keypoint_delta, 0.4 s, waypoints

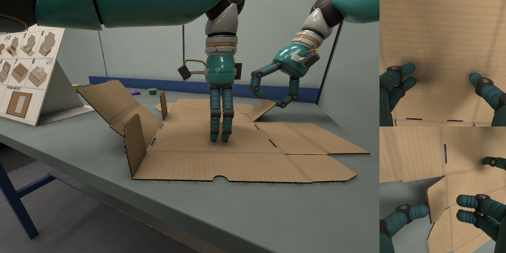R 207 98 430, -46 89 1, -89 -46 4, 36, tips 0 -27 130, 12 26 131, -12 26 131. L 61 133 333, 1 100 -1, 3 1 100, 80, tips 0 49 146, 12 -48 146, -12 -48 147. Base. Head 4 22. Camera 152, 0 38 93, 100 0 0

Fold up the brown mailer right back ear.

R453487503499499498506504498t500502499i500500500m500500500 L500515500500500496500500505t500500500i500502501m500501501 B500500500 E500499
